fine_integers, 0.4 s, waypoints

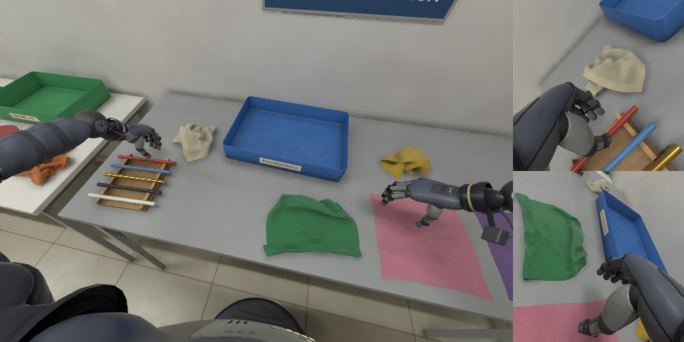R 446 -331 131, 3 5 -100, 54 84 6, 80, tips 15 0 124, 21 94 125, 4 94 125, -12 95 121, -28 95 107. L 569 474 95, 0 0 -100, -98 22 0, 30, tips 15 -24 125, 21 -70 125, 4 -69 125, -12 -70 122, -27 -72 110. Base. Head 10 52. Camera 124 13 641, 60 11 -79, 17 -98 0
44649,-33089,13119,8726,29968,882,7965,1528,-33,12449,2086,9434,12527,413,9431,12525,-1205,9520,12137,-2805,9537,10675,56940,47362,9528,-19598,24535,-21,3031,1474,-2415,12453,2092,-6962,12534,365,-6928,12520,-1219,-6978,12180,-2750,-7212,10966,0,0,0,1753,9092

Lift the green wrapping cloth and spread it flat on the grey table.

42763,-30609,12312,6681,30568,779,8001,1541,-60,12445,2086,9334,12527,414,9411,12525,-1210,9500,12139,-2803,9534,10678,52056,37614,11632,-16235,26962,24,3940,1472,-1976,12450,2094,-7493,12536,365,-7475,12521,-1221,-7546,12183,-2753,-7673,10965,13,0,-1,1768,9088
